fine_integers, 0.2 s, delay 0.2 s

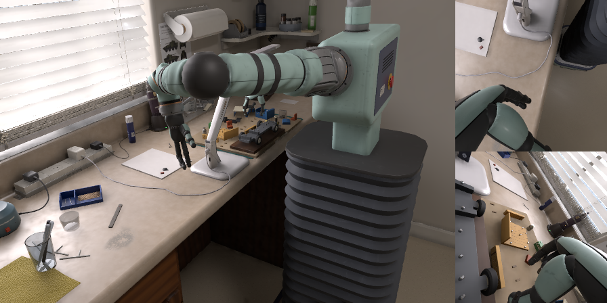R 421 -176 80, 8 -3 -100, 83 55 5, 32, tips 13 8 105, 13 68 105, 5 37 62. L 300 397 171, -71 41 -57, -49 29 82, 81, tips 13 10 103, 18 -89 104, 3 -90 105. Base. Camera -273 1112 612, 49 -76 -43, -85 -52 -4
42086,-17578,8014,14529,26899,190,3201,1304,782,10456,1306,6823,10490,528,3662,6243,30002,39743,17146,12142,-21089,-11026,8060,1270,1032,10331,1784,-8904,10426,345,-8954,10524,0,0,0

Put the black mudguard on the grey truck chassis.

48869,-18934,6969,6392,29347,526,3293,1307,787,10448,1308,6973,10588,478,3663,6278,29985,39769,17142,12143,-21089,-11023,8060,1269,1032,10331,1784,-8904,10426,345,-8954,10524,9,-10,0
